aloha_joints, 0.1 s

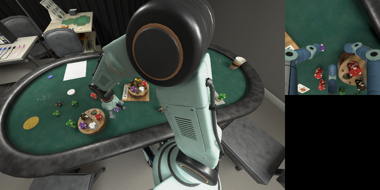R joints -31 18 114 -7 39 -61, 358 226 910, 1 1 -100, -13 99 1, 52, tips 0 -34 146, 30 17 146, -30 17 146. Torso joints 241. Base. Camera 39 179 1477, 51 -25 -83, -44 -90 0
[-0.542, 0.315, 1.994, -0.130, 0.684, -1.061, 0.37, 0.000, -0.034, 0.146, 0.030, 0.017, 0.146, -0.030, 0.017, 0.146, 0.241, 0.000, 0.000, 0.000]

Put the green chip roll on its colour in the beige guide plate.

[-0.448, 0.243, 2.113, -0.123, 0.636, -1.095, 0.37, 0.000, -0.034, 0.146, 0.030, 0.018, 0.146, -0.030, 0.017, 0.146, 0.241, 0.000, 0.000, 0.000]
